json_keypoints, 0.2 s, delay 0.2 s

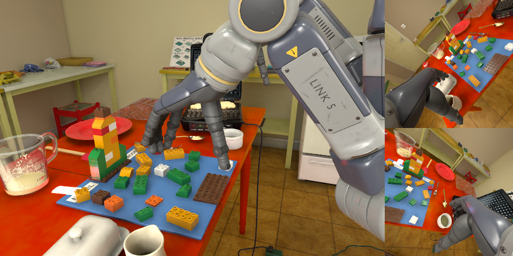R 425 -47 266, 0 0 -100, 100 0 0, 96, tips 15 -12 123, 21 106 124, 4 106 125, -13 107 122, -28 104 102. L 313 344 227, 0 0 -100, -100 0 0, 96, tips 15 12 123, 21 -106 124, 4 -106 125, -13 -107 122, -28 -104 102. Base. Camera 69 646 414, 59 -73 -35, -79 -62 -2
{"right": {"points": [425.5, -47.3, 386.1, 367.4, -47.5, 266.1, 483.4, -47.5, 266.0], "thumb": [14.9, -12.0, 123.1], "index": [21.1, 105.6, 124.3], "middle": [3.9, 106.3, 125.3], "ring": [-12.6, 106.7, 121.6], "little": [-28.2, 104.3, 102.2]}, "left": {"points": [313.3, 344.3, 346.7, 255.1, 344.2, 226.7, 371.1, 344.2, 226.6], "thumb": [15.0, 12.0, 123.1], "index": [21.1, -105.7, 124.2], "middle": [4.0, -106.2, 125.3], "ring": [-12.6, -106.9, 121.5], "little": [-28.2, -104.4, 102.2]}, "base": [0.0, 0.0, 0.000]}

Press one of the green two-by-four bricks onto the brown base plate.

{"right": {"points": [423.1, -49.5, 386.4, 365.0, -49.7, 266.5, 481.0, -49.7, 266.4]}, "left": {"points": [310.9, 342.1, 348.4, 252.8, 342.0, 228.5, 368.8, 342.0, 228.3]}, "base": [9.6, 8.0, 0.000]}
